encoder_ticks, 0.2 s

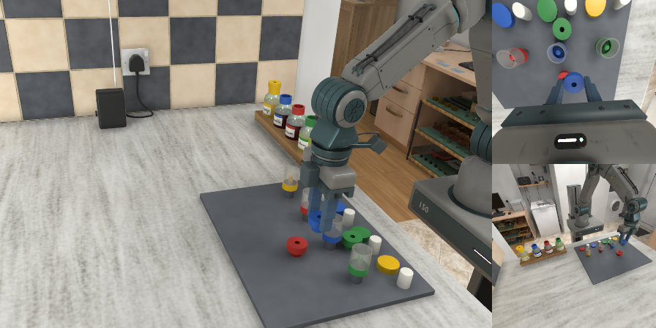R joints -9 26 1 98 -1 56 11, 567 88 114, 1 0 -100, 0 100 0, 39. Torso joints 546. Camera 961 712 603, -32 -82 -47, -94 33 6
1943,2343,2058,3161,2041,2681,2169,39,546

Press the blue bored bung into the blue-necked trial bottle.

1999,2294,2048,3197,2044,2699,2099,29,546
